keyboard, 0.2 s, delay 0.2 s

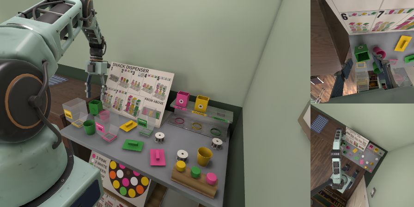R -311 381 766, -7 97 -25, 97 0 -26, 74. Base. Camera 506, 2 48 88, 100 -5 0

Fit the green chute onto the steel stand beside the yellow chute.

> a1 f6 s2
